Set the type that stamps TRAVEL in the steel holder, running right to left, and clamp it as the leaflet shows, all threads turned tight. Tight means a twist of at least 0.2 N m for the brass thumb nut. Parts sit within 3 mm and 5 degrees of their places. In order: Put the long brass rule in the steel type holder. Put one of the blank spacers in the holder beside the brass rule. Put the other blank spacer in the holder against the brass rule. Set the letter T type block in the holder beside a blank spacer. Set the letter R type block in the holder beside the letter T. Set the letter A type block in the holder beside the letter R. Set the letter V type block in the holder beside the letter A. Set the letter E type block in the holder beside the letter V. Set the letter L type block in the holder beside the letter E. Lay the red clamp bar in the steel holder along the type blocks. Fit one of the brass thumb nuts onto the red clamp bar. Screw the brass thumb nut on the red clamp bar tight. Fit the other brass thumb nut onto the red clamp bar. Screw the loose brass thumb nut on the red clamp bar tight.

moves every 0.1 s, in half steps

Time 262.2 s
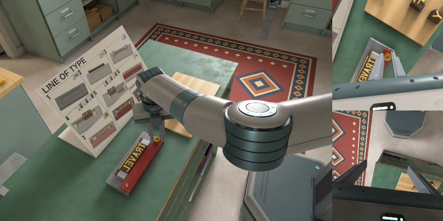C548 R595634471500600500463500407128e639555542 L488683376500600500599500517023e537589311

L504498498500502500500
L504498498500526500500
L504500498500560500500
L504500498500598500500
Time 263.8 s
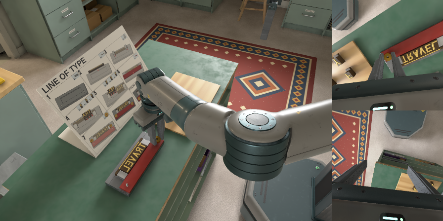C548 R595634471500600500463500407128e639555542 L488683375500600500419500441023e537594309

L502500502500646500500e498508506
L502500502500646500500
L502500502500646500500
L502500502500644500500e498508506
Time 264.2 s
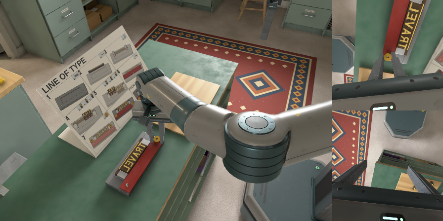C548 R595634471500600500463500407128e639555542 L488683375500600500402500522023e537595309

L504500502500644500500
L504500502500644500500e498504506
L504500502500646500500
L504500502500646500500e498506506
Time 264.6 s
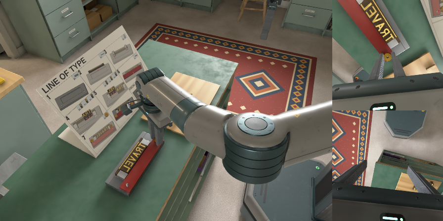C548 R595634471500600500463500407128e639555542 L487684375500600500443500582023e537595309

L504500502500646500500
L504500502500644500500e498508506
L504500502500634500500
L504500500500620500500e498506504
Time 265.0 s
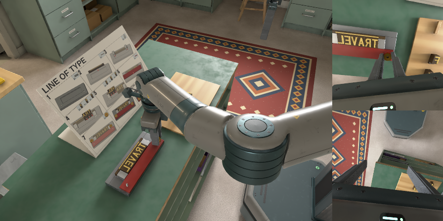C548 R595634471500600500463500407128e639555542 L487684376500600500523500597023e537596309

L504500500500586500500
L504500500500550500500
hold
hold
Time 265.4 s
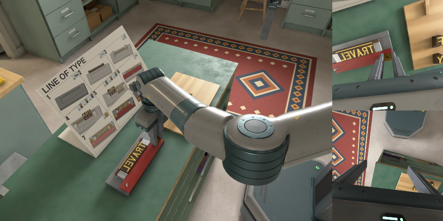C548 R595634471500600500463500407128e639555542 L487684376500600500558500582023e537597309

hold
L504500500500498500510
hold
hold
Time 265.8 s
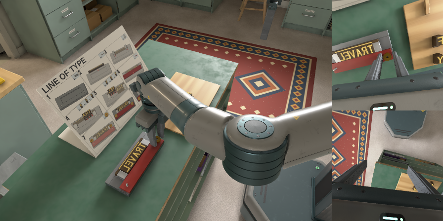C548 R595634471500600500463500407128e639555542 L488684376500600500558500582033e537597309

L502496500500476500500
L502496500500442500500e498498506
L502496500500406500500
Re498502500 L502498500500378500500e498496506
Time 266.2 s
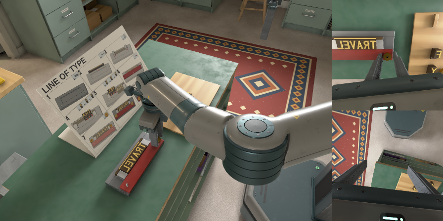C548 R595634471500600500463500407128e639555542 L488684376500600500526500597033e537596309

L502498500500364500500
L502498500500358500500e498496508
L502496500500356500500
L502498500500356500500
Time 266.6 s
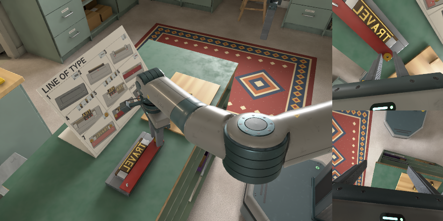C548 R595634471500600500463500407128e639555542 L488684376500600500456500590033e537596309

L504498500500356500500e498496508
L504498500500356500500
L502498500500354500500
L502496500500354500500e496494510
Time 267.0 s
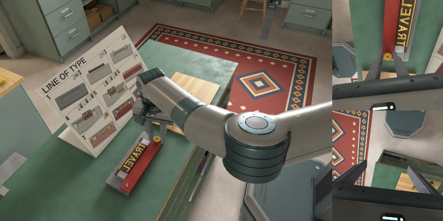C548 R595634471500600500463500407128e640556542 L488684376500600500401500516033e537595309

L502498498500354500500
L502498500500356500500
L502500500500356500500e496500510
L502498500500356500500
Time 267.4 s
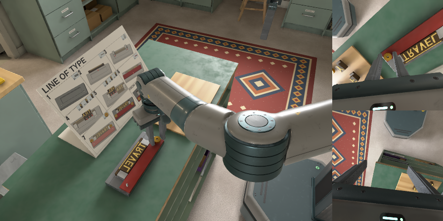C548 R595634471500600500463500407128e639555542 L488684376500600500423500436033e537594309

L502498500500356500500e496492512
L502496500500356500500
L502496500500356500500
L502496500502354500500e498496506
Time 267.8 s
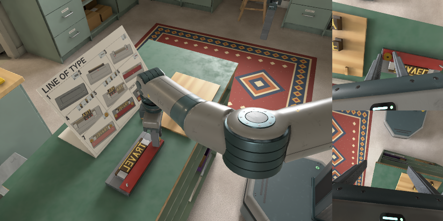C548 R595634471500600500463500407128e639555542 L488684376500600500496500400033e537593310

L502498500502354500500
L504498500502356500500
L504498500500356500500e498494508
L502498500500356500500
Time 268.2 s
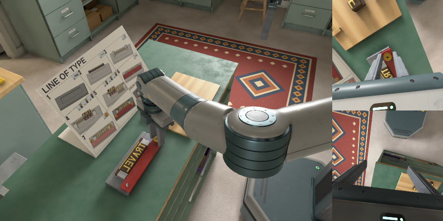C548 R595634471500600500463500407128e639555542 L488684376500600500573500431033e537592310

L502498500500356500500e496492512
L502498500500364500500
L502498500500376500500
L502496500500410500500e498498508
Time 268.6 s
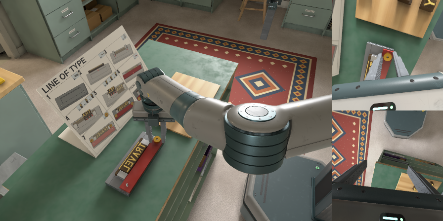C548 R595634471500600500463500407128e639555542 L488684376500600500600500502033e537591311

L502498500500448500467
hold
hold
hold
hold
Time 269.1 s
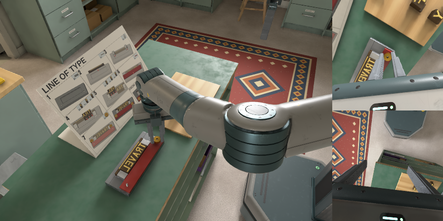C548 R595634471500600500463500407128e639555542 L488684376500600500599500517023e537590311

L502498500500522500500
L502498500500554500500e498502506
L502498500502590500500
L502498500500618500500
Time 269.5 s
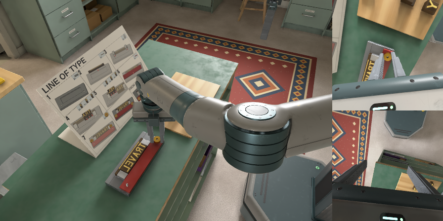C548 R595634471500600500463500407128e639555542 L488684376500600500600500492023e537590311

L502498500500634500500e500508502
L502498500500642500500
L502498500500644500500
L502498500500646500500e498508504
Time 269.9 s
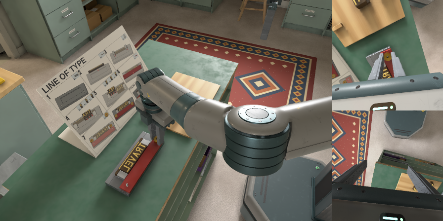C548 R595634471500600500463500407128e639555542 L488684376500600500571500430023e537592310

L502498500500646500500
L502498500500644500500
L502498500500644500500e498512504
L502498500500644500500
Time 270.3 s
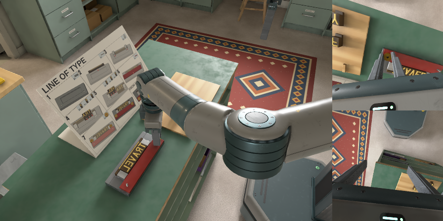C548 R595634471500600500463500407128e639555542 L488684375500600500484500401023e537593310

L502498500500646500500e500506502
L502498502500646500500
L502498502500644500500
L502498502500644500500e498506506
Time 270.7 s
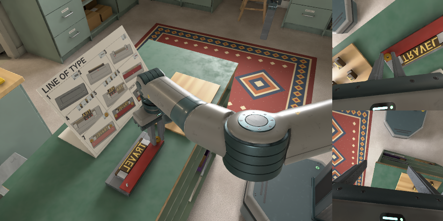C548 R595634471500600500463500407128e639555542 L488684375500600500415500447023e537594309

L502498502500644500500
L502498502500646500500
L502498502500646500500e498508506
L502498502500646500500
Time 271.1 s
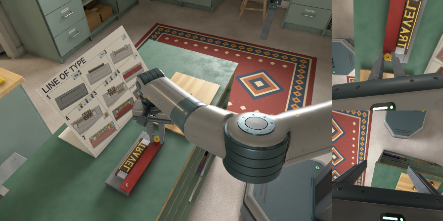C548 R595634471500600500463500407128e639555542 L488684375500600500402500518023e537595309

L504498502500644500500e498506506
L504498502500644500500
L504498502500644500500e498506506
L504498502500646500500
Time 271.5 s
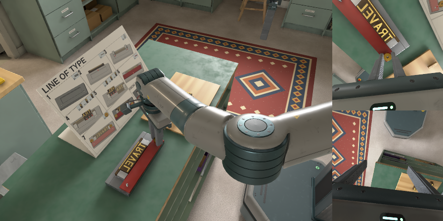C548 R595634471500600500463500407128e639555542 L488684375500600500458500591023e537596309

L504498502500646500500e500500506
L504498502500638500500
L504498500500624500500
L504498500500594500500
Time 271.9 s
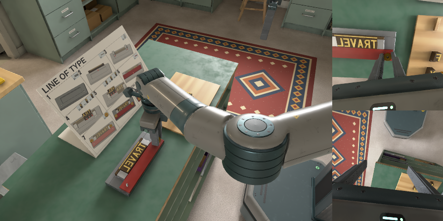C548 R595634471500600500463500407128e639555542 L488684376500600500536500593023e537596309

L504498500500556500500
hold
hold
hold
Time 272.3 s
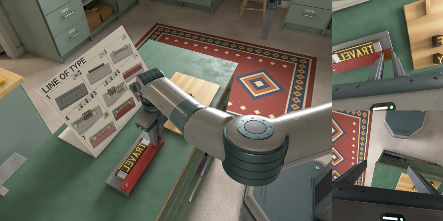C548 R595634471500600500463500407128e639555542 L488684376500600500558500581023e537597309

hold
L504498500500498500510
hold
hold
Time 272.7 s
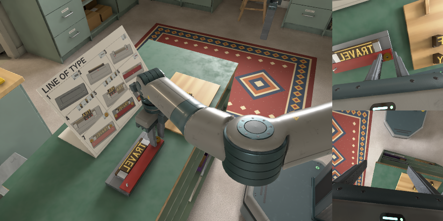C548 R595634471500600500463500407128e639555542 L488684376500600500558500582033e537597309

hold
L502498500500482500500
L502498500500450500500e498498506
L502498500500414500500
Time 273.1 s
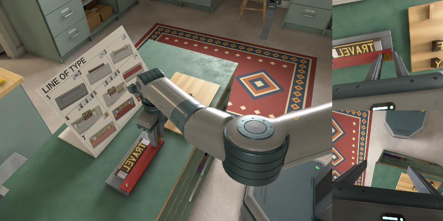C548 R595634471500600500463500407128e639555542 L488684376500600500544500590033e538597309

Re498500500 L502498500500384500500e498494508
L502498500500366500500
L502496500500358500500
L502496500500356500500e498496508
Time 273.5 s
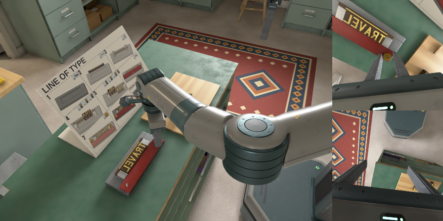C548 R595634471500600500463500407128e639555542 L488684376500600500480500598033e537596309

L502498500500356500500
L502498500500356500500
L502498500500356500500e496496510
L502498500500354500500
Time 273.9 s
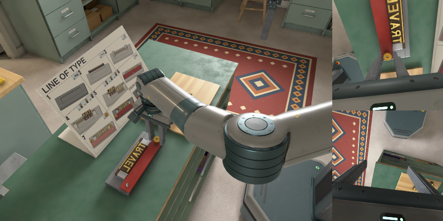C548 R595634471500600500463500407128e639555542 L488684376500600500408500540033e537596309

L502498500500354500500
L502498500500354500500e498496508
L502496500500356500500
L502496500500356500500
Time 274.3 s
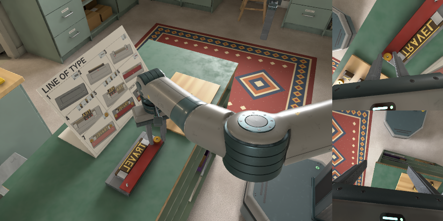C548 R595634471500600500463500407128e639555542 L488684376500600500409500458033e537594309

L504496500500356498500e498494508
L504498500500356498500
L502498500500356500500
L502498500500356500500e498494508
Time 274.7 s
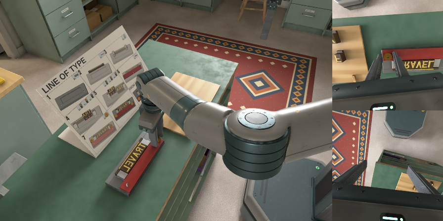C548 R595634471500600500463500407128e639555542 L488684376500600500462500408033e537593310

L502498500500354500500
L502498500500354500500
L502496500500356500500e498494508
L502498498500356500500
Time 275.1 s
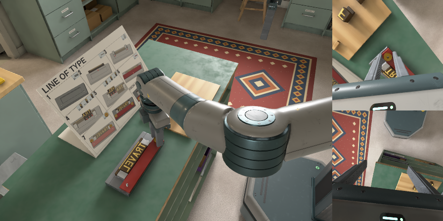C548 R595634471500600500463500407128e639555542 L488684376500600500544500410033e537592310

L502498498500356500500
L504498498500354500500e498498506
L502498500500362500500
L502498500500374500500e500492506
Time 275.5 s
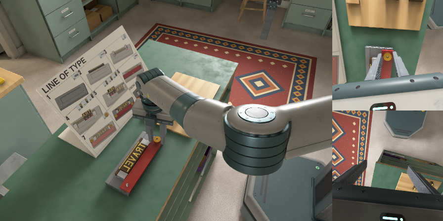C548 R595634471500600500463500407128e639555542 L488684375500600500598500482033e537591310

L502498500500402500500
L502498500500440502500
L502496500500474502467
hold
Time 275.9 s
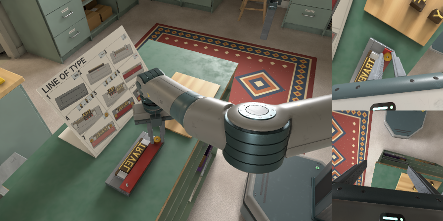C548 R595634471500600500463500407128e640555542 L488684376500600500599500517023e537590311

hold
hold
L502498500500516500500
L502498500500548500500
L502498500500584500500e498508504
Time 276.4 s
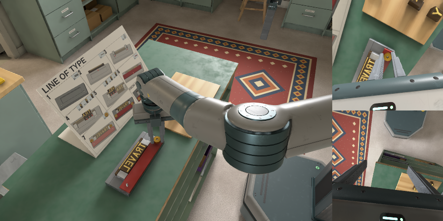C548 R595634471500600500463500407128e640555542 L488684376500600500600500508023e537591311

L502498500500614500500
L502498500500632500500e498504506
L502498500500640500500
L502498500500644500500
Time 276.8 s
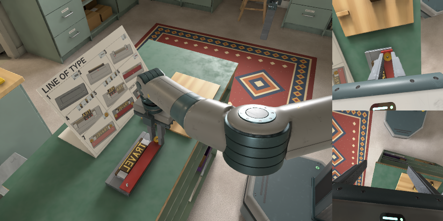C548 R595634471500600500463500407128e639555542 L488684376500600500581500441023e537591310

L502498500500644500500e498510504
L502498500500644500500
L502498500500644500500
L502498500500646500500e498512504
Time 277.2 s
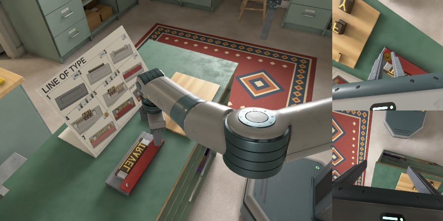C548 R595634471500600500463500407128e639555542 L488684375500600500520500402023e537593310

L502498500500646500500
L502498500500646500500e498506506
L502498500500644500500
L502498502500644500500e500504504
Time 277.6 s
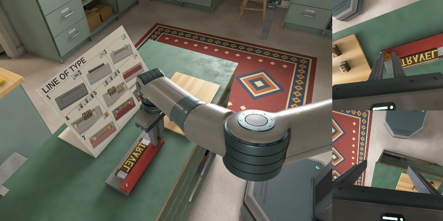C548 R595634471500600500463500407128e639555542 L488684375500600500431500427023e537594309

L502498502500644500500
L502498502500646500500
L502498502500646500500e498508506
L502498502500646500500
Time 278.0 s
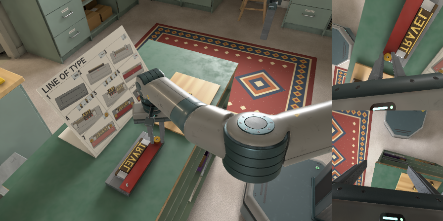C548 R595634471500600500463500407128e639555542 L488684375500600500400500503023e537595309

L502498502500644500500e500502504
L502498502500644500500
L504498502500644500500
L504498502500644500500e500506504
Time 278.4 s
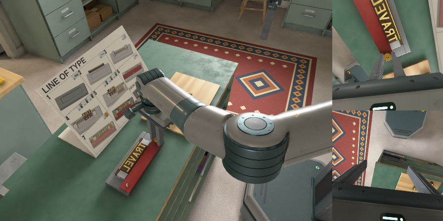C548 R595634471500600500463500407128e639555542 L488684375500600500428500570023e537596309

L504498502500646500500
L504498502500646500500e500502504
L504498500500640500500
L504498500500626500500
